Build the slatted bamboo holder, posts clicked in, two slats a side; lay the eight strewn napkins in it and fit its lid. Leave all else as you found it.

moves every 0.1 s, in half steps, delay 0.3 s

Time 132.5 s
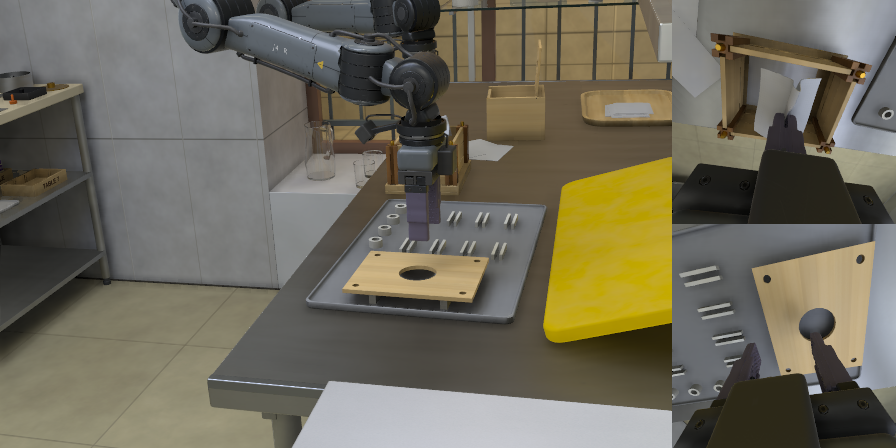C520 R524612545500600500468500405062e450537593 L534608665500600500473500404002e468551726

L498552498
L498534500
L500516500
L500506500500498500540
L500506502500498500540
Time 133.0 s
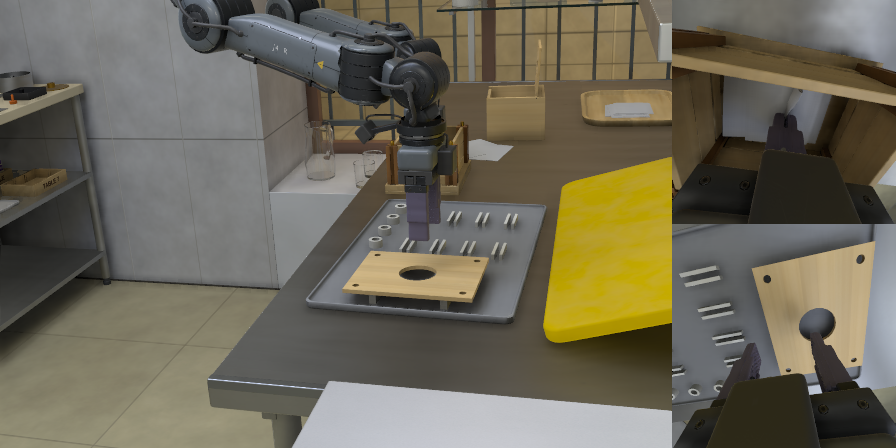C520 R524612545500600500468500405062e450537593 L534625665500600500473500404002e472551728

L500506502500500500540
L498506502502500500540
L500506502502500500540
L498506502500500500529
hold
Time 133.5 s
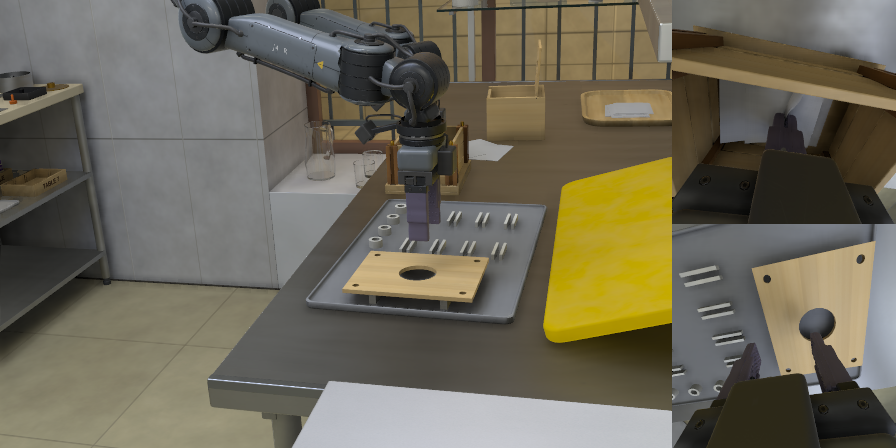C520 R524612545500600500468500405062e450537593 L534625665500600500474500403015e473550727

hold
hold
hold
L496508501
hold
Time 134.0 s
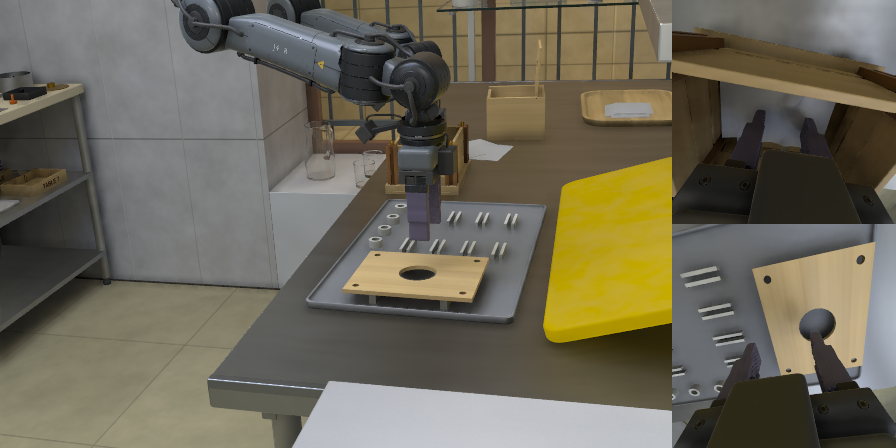C520 R524612545500600500468500405062e450537593 L535625665501600500474500403044e473550727

L496506501
hold
L496502501
L496478501
L498444502500500502493
L500416500500502500500
L501408504502504500500
L509430528502518500500
L518458554500534500500
L525482580500544500500
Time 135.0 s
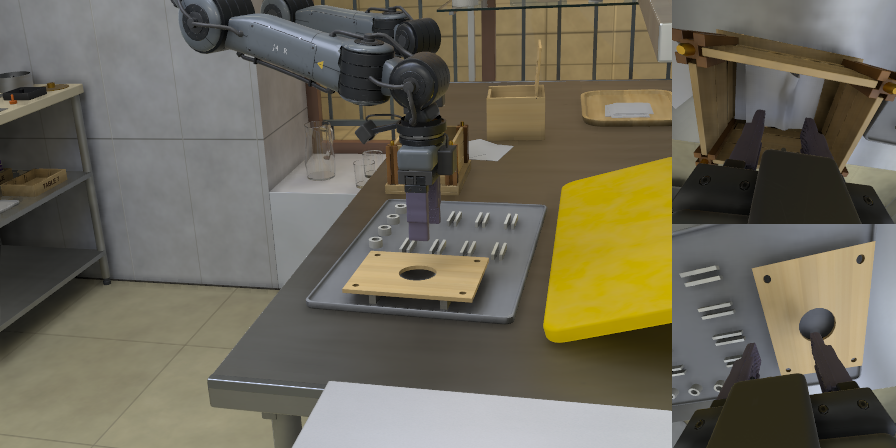C520 R524612545500600500468500405062e450537593 L534609665500600500473500404044e469551727

L527494589502550500500
L528500587502554500500
L525502578500556500500
L524512574500550500500
L521522569502542500500
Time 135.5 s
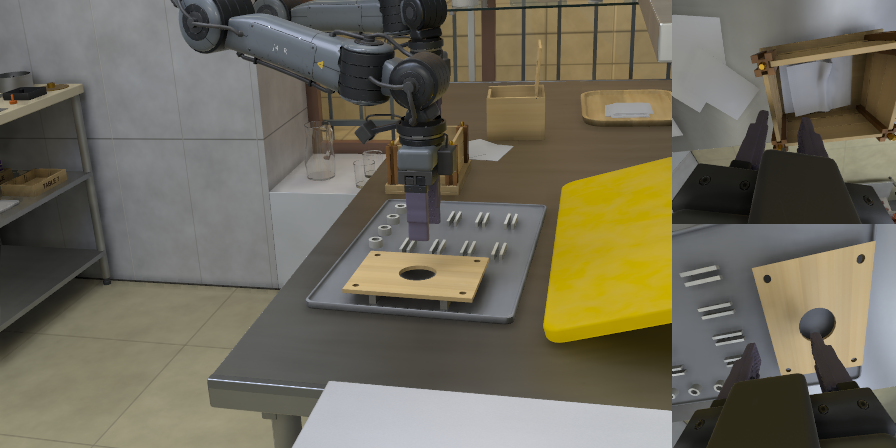C520 R524612545500600500468500405062e450537593 L541604685500600500436500423037e464552729

L519528559502532500500
L514530543500522500500
L508520522500512500500
hold
hold
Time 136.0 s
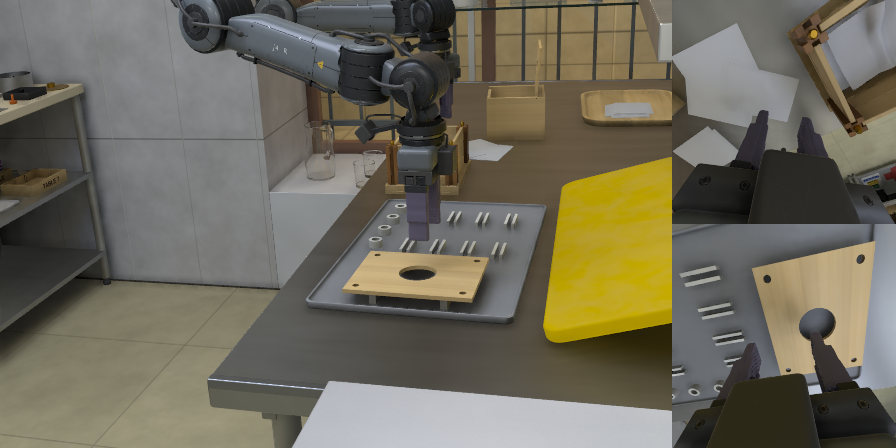C520 R524612545500600500468500405062e450537593 L546610702500600500413500451037e465552732

hold
L500528500
L500556500500498500500
L500568502e528498542
L500566502e529496538
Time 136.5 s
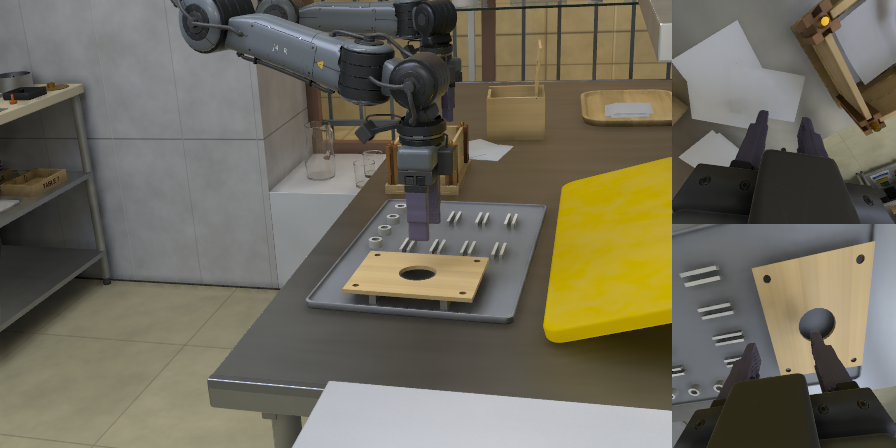C520 R524612545500600500468500405062e450537593 L546613703500600500412500453037e466552734

L502550500e521496527
L500534500e513496515
L500524500
L500520502500498500463
L500512500
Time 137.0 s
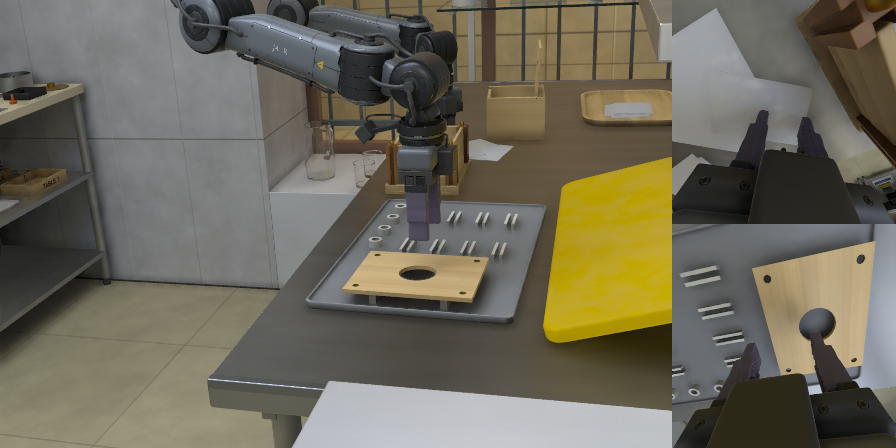C520 R524612545500600500468500405062e450537593 L546628703500600500412500452037e472551743

hold
hold
hold
hold
L496500501
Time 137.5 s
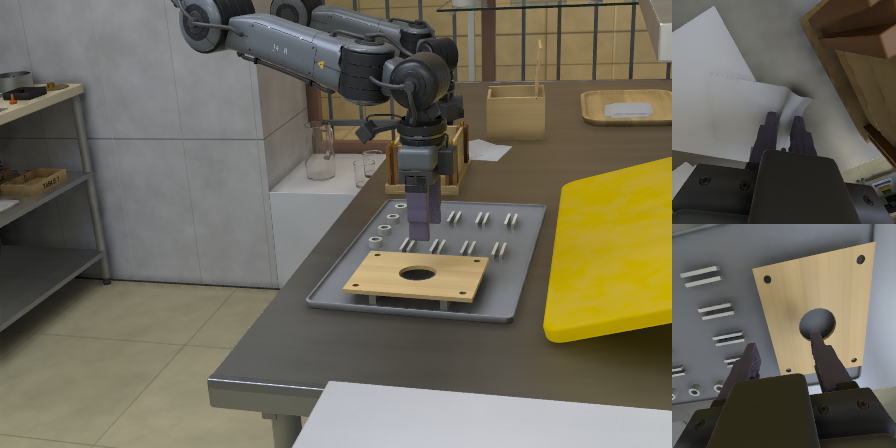C520 R524612545500600500468500405062e450537593 L547630703500600500413500451005e473551744

L496474499498500500500
L500440498497502495500
L502414498498500491500
L504402499496498489500
L503398496494488487500
